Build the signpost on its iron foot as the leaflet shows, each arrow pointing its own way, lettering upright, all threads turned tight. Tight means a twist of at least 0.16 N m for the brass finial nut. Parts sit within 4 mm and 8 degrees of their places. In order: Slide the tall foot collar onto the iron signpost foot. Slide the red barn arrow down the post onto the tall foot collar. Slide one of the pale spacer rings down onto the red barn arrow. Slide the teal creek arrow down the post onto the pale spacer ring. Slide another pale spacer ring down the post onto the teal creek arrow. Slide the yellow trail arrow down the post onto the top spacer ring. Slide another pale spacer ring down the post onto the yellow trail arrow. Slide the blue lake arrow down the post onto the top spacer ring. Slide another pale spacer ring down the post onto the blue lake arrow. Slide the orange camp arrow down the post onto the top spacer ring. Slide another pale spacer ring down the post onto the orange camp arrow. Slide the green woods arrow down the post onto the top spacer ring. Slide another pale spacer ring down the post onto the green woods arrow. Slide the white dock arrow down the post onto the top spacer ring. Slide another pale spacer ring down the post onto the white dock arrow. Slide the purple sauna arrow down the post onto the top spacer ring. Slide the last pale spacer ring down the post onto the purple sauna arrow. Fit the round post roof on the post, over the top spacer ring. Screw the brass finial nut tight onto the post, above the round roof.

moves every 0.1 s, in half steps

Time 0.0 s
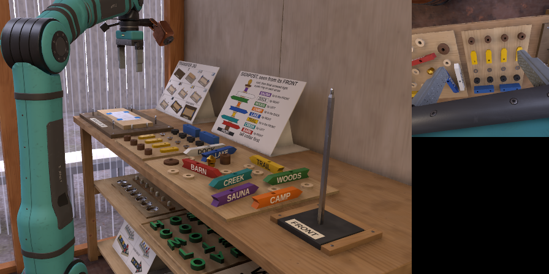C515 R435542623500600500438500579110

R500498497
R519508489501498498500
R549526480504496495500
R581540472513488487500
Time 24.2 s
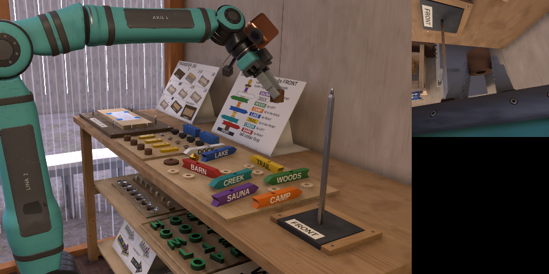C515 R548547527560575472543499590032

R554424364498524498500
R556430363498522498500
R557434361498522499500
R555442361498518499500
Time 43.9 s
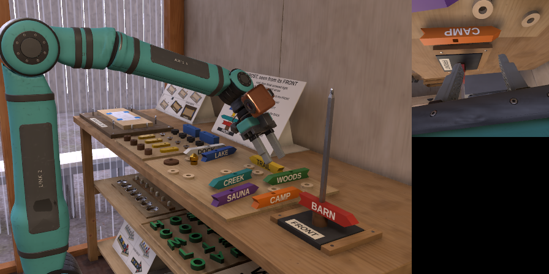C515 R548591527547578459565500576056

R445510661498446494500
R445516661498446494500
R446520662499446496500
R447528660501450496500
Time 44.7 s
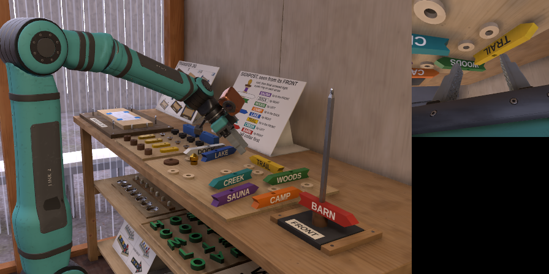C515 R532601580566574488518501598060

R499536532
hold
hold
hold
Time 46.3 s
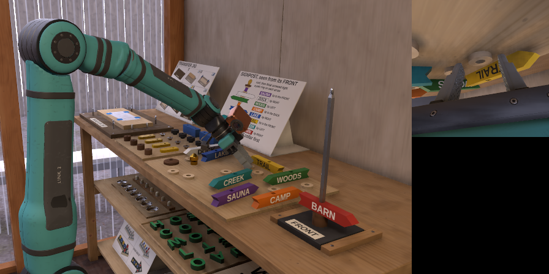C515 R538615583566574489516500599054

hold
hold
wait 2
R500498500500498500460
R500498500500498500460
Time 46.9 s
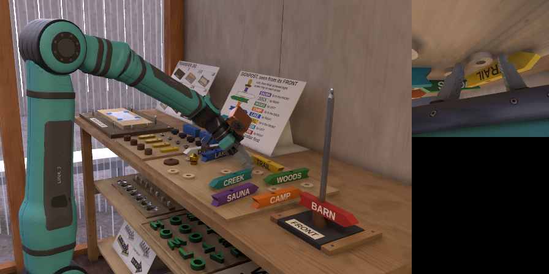C515 R538615583566574489516500599043

R500498498500500500460
R498496498500500500467
hold
hold
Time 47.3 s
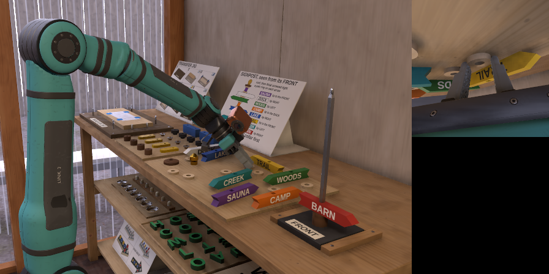C515 R538615583566574489516500599032

R500484496
R501460492
R504426478
R510394461
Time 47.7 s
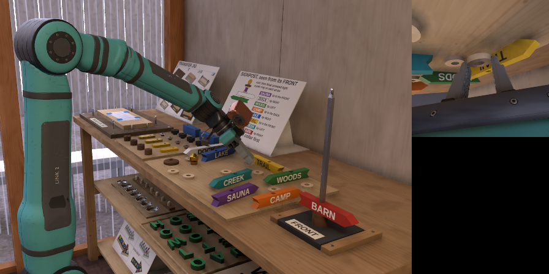C515 R539608581566574489516500599032

R517378440500502500500
R523370422
R527374408
R529378399500504498500
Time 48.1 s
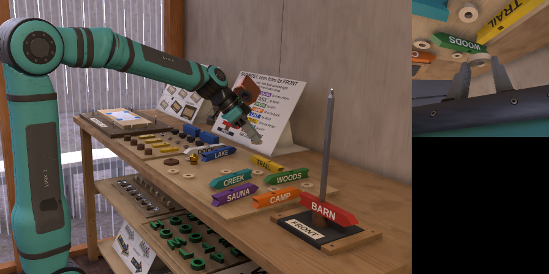C515 R543587568565575489516500599032

R530384391
R530388387498506498500
R532392383
R532396381498504500500
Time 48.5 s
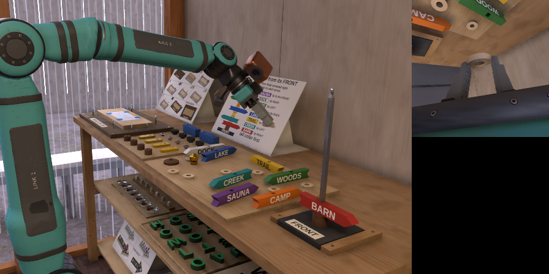C515 R548569550566575488519500598032

R533398378500504500500
R534400376500506500500
R536404375
R536408372498506498500
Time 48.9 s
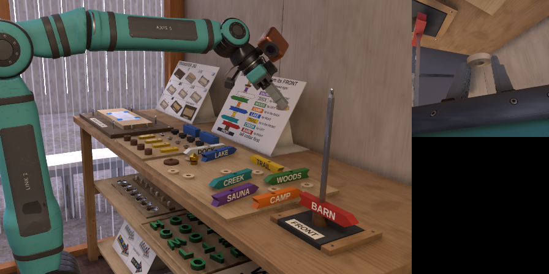C515 R554553530565575487521500598032

R535410370
R535412368498504498500
R538416366498504498500
R539422364
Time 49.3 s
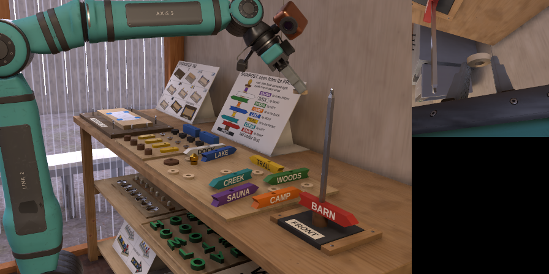C515 R560541511565575485522500597032

R539430364498504498500
R538440363
R535458373500504500500
R530478391
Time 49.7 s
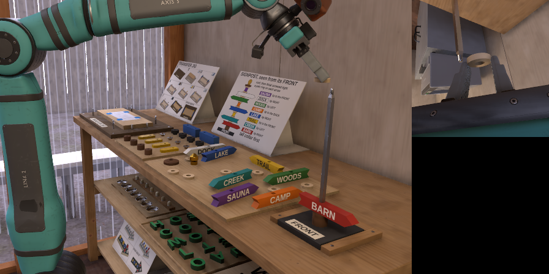C515 R567530486565575484524500597032

R521492421
R511498456
hold
R498498498498500498500
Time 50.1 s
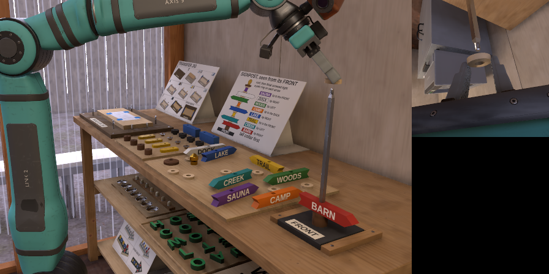C515 R569530479565575484525500597032

hold
hold
R496506500502500498500
R498516500
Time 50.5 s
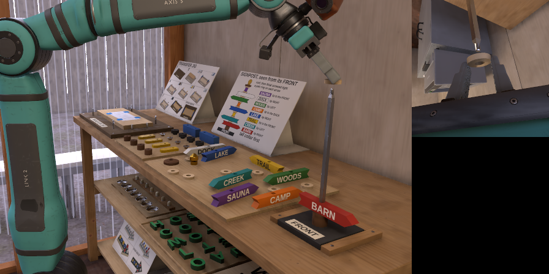C515 R569531479565574484524500597032

R498526500502500498500
R498532500
R496536500
R496540500
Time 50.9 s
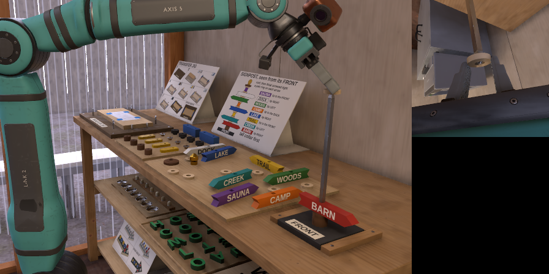C515 R569537479566574484524499597032

R496546500
R496554500
R498562498
R496570498
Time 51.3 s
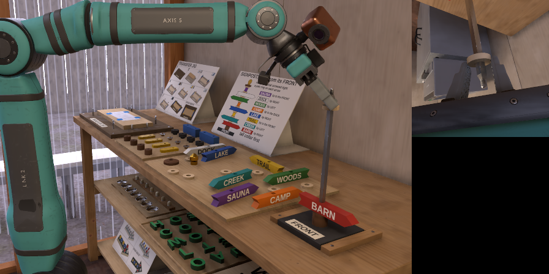C515 R569546479566574484524499597032

R496576498
R496584500
R496590498
R496598498
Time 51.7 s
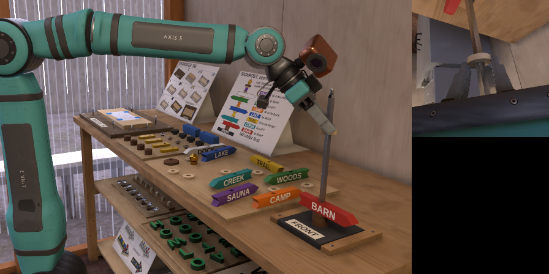C515 R569558479566574485524499597032

R496604498
R498610498
R498616500
R498620500
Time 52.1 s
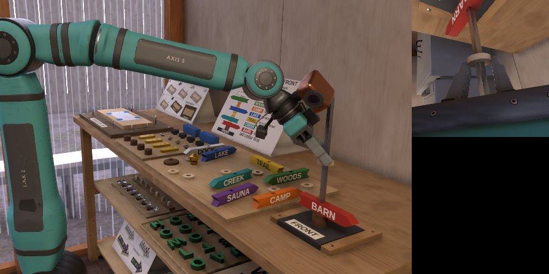C515 R569579479566574484524499597032

R496618500
R496606500
R496584500
R496560498
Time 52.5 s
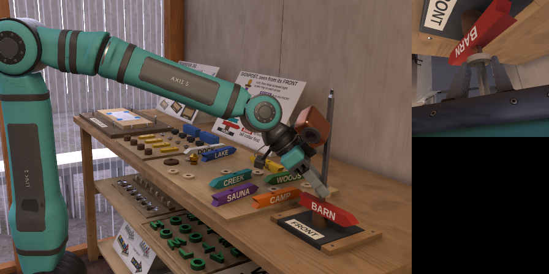C515 R569596479566574484524499597032

R498534500
hold
hold
hold
hold
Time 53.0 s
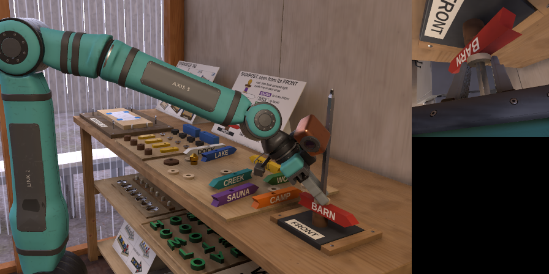C515 R569599479566574484524499597032

hold
hold
R496496502
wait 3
R498496500500500500526
hold
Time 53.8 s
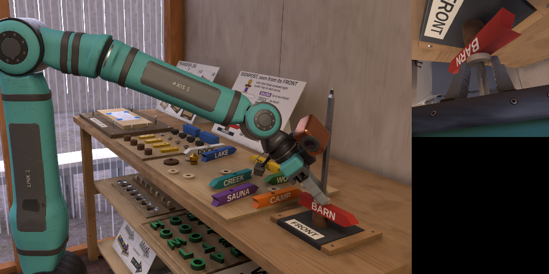C515 R569599479566574484524499597045

hold
hold
R492494504
R471482519
R449466542498498500500
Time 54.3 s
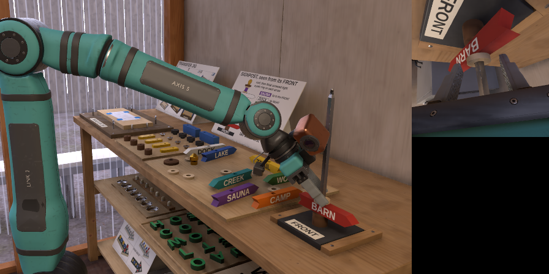C515 R568599479566574484524499597058

R428458578498488502500
R417462608500476506500
R417472625500458510500
R419482629501444512494
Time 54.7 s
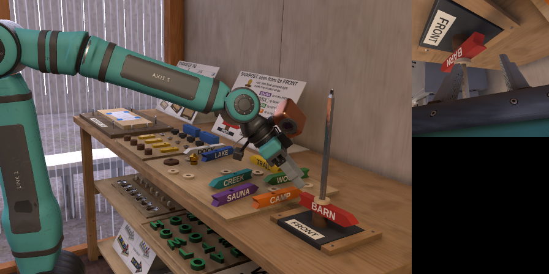C515 R556593494565575490514501599058

R417492627500434514500
R413498623501430515494
R408504620500430515500
R403506615498430514500
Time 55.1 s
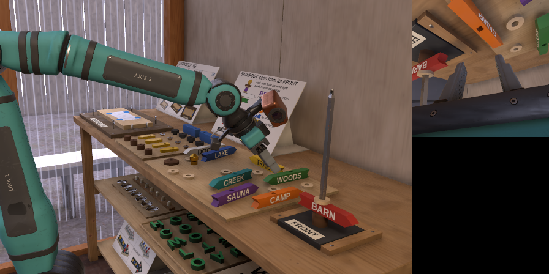C515 R543592514558580513477501597046

R396512607497430514500
R390518601497430515500
R387530593497438513500
R389540586497448511500
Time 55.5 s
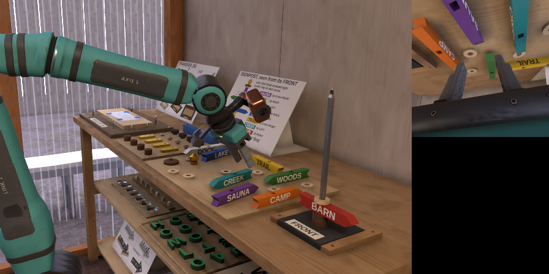C515 R526595531544585530442501582046

R411554569498466507500
R439558550
R468546529501492502500
hold
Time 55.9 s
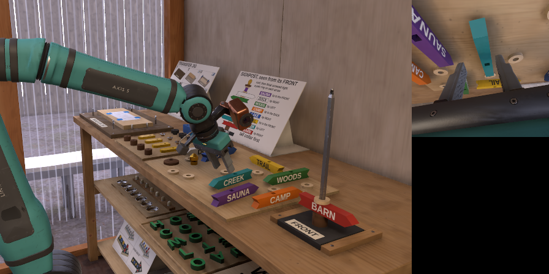C515 R514604541537586534431501572046

R493506504501498502500
hold
hold
hold
hold
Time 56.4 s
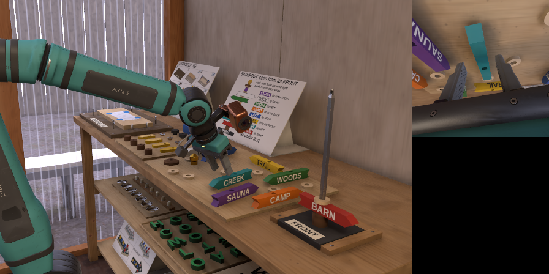C515 R513605542536587535430500572046

hold
R499500498
hold
hold
R499498498
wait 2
R506518508500502500500
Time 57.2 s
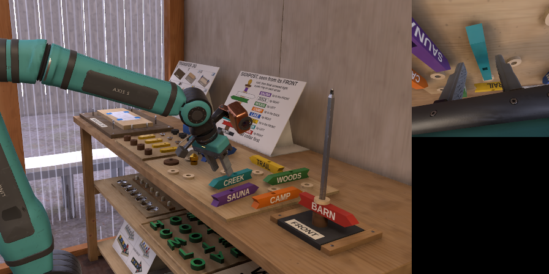C515 R513605541536587535430500572046

R514538515
R519552522500504500500
R519548520
R511532513
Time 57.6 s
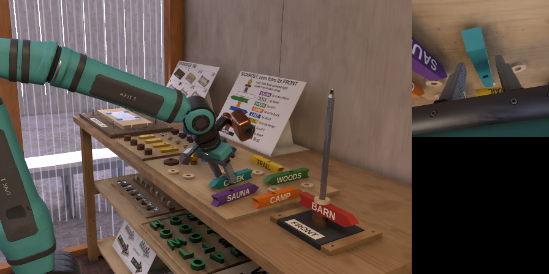C515 R516612544536587534432500573046

R504514504
hold
hold
R499498498500500500460
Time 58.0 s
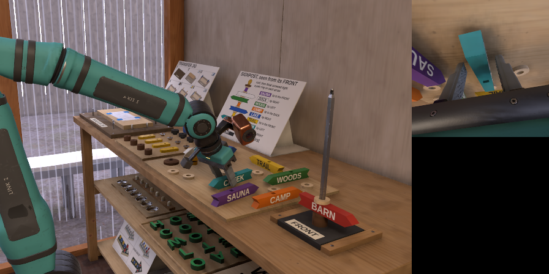C515 R517614545537587534432500573046

R499498498500500500460
R498498501500500500462
hold
R498492501
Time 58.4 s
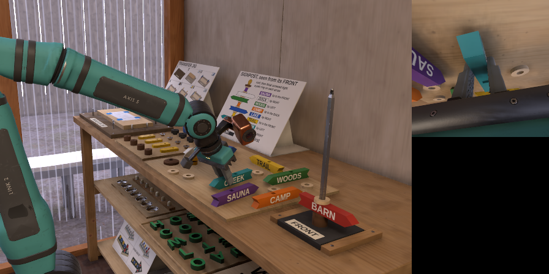C515 R517614545537587534432500573021

R501470497
R504438494
R509400487500506500500
R516372478500514500500
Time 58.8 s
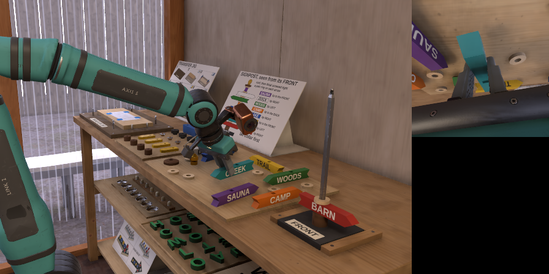C515 R517607545537587534432500573021

R525358469500532500500
R529358462500548500500
R533368457499562498500
R534374455499568498500
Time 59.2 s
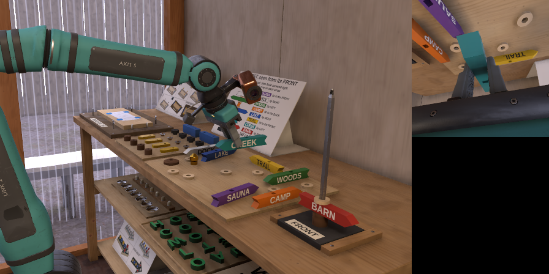C515 R523582538544587523455500589021

R538380451499572498500
R539384449499572499500
R540386445498574499500
R541388443498574499500
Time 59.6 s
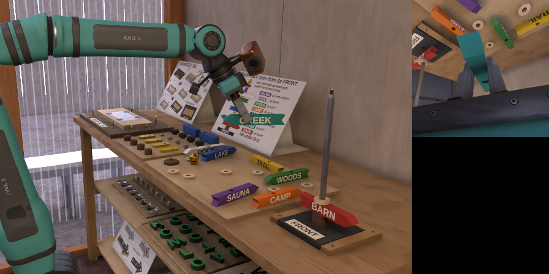C515 R528565531549587506489500599021

R543390441500574500500
R545394438500574500500
R547398434498574499500
R548400431498574500500
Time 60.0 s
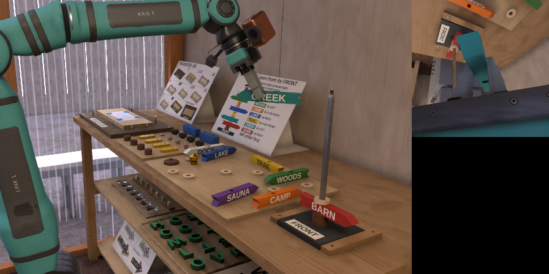C515 R537545520547587483535499594021

R553406425498574500500
R556412421498572500500
R562422414498572500500
R567434408498568500500
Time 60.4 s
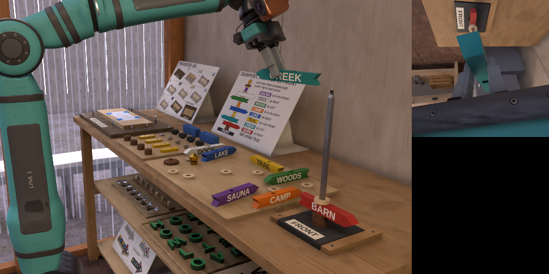C515 R546531507536587466570499572021

R576454401498560501500
R583476395498546501500
R578502404498528501500
R564518421498514501500
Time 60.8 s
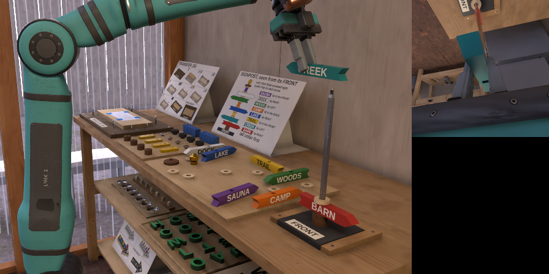C515 R558527493526587458585500553021

R539518452
R518510478
R503502495499500498500
hold
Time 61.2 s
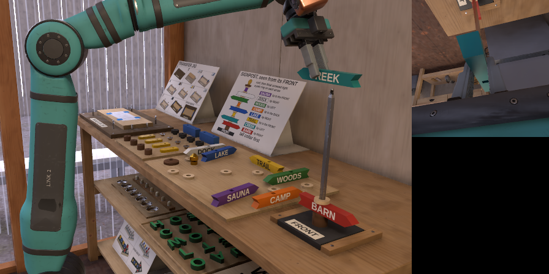C515 R563530486525587457586500551021

hold
hold
R497506500500500497500
R497514503500502497500
R497524503
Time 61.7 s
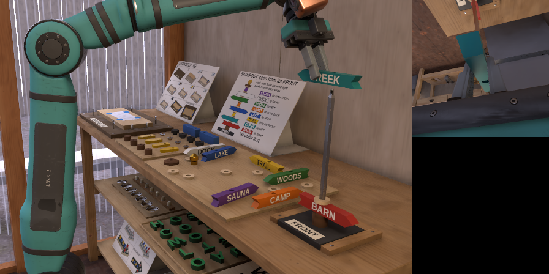C515 R563530486525587457586500551021

R497530503
R497534500
R497538500502500499500
R497544500
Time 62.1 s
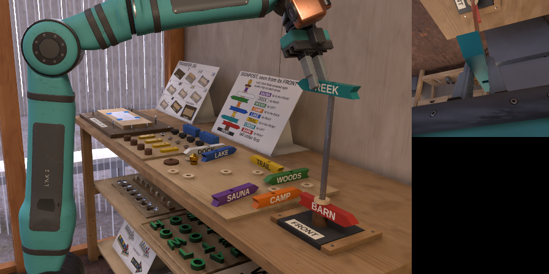C515 R563537486526586457587499550021

R496552501
R497562500
R497568500
R497574500
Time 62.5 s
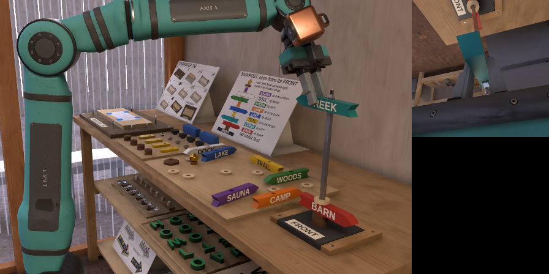C515 R563546487526587457587499550021

R497580500
R496586501
R497592500
R497600500
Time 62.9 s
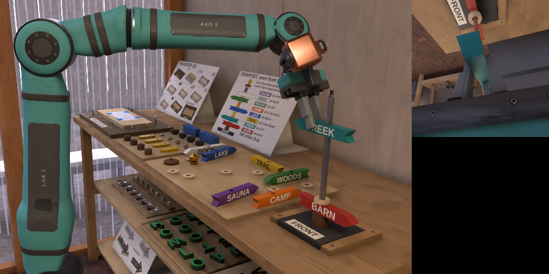C515 R563559487526587457587499550021

R497606500
R497612500
R497616500
R496612501
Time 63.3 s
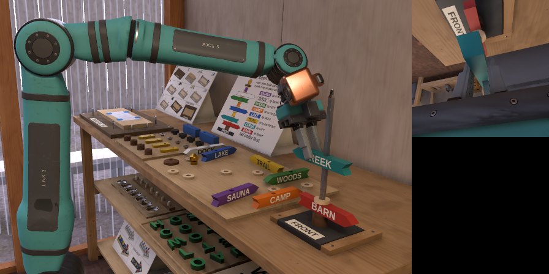C515 R563579487526587457587499550021

R496602501
R497580500
R497558500
R497532500
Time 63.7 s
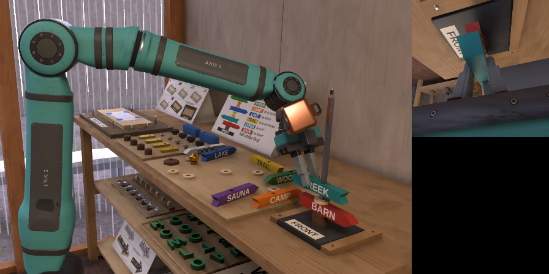C515 R563594487526587457587499550021

hold
hold
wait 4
R497498502
hold
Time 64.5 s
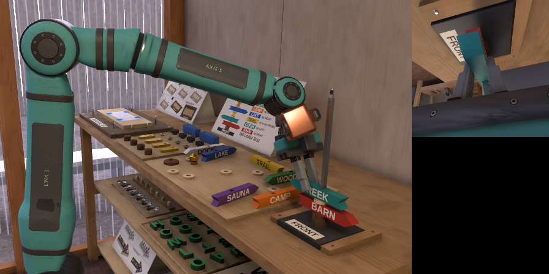C515 R563596487526587457586499550021

hold
R497498500500500500523
R497498500
hold
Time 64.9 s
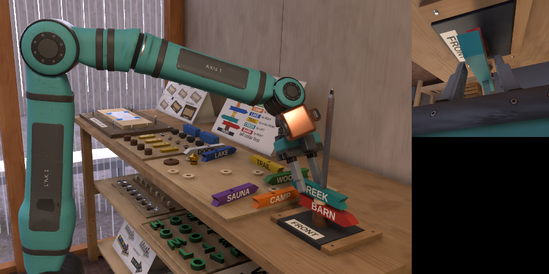C515 R563597487526587457587499550044

hold
R493484511
R483460527498500501500
R471442559
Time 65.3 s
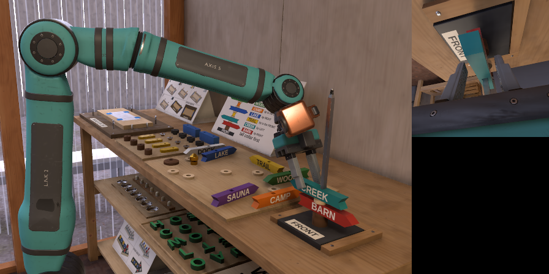C515 R562595488526587457587499550044

R460440594497498500500
R459456621493498498500
R466476639489496493500
R483496646486496493514
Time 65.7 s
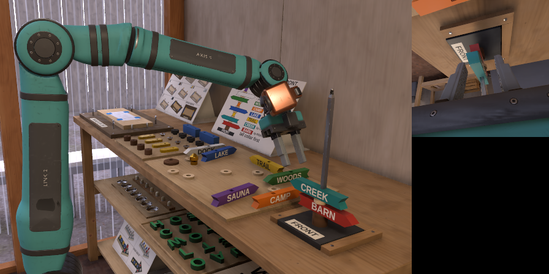C515 R556587508528584454586500551044

R501512651485494492500
R520526648485494492506
R539538641487494490500
R555548627486494491500
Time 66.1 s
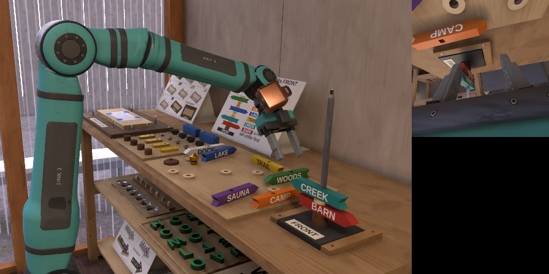C515 R560591532534578447584500554060

R569560610489496491500
R569566583492496494500
R559568549
R540554521
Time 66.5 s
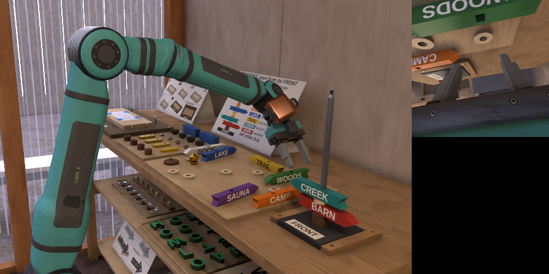C515 R571602545537574444583500555060

R520532504
hold
hold
hold
R505520488
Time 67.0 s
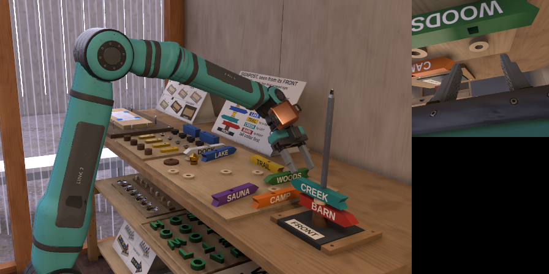C515 R572605546537574445583500556060

R513540478
R516554470
R516550473
R508532482
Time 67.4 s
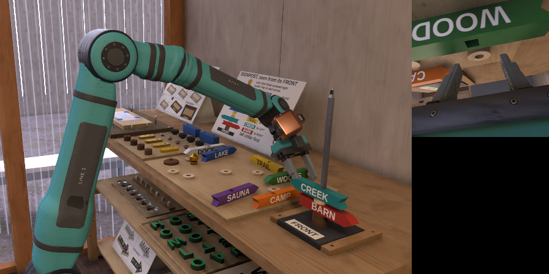C515 R575612542537574445583500556060

hold
R500502497
hold
hold
R497496500500500500460
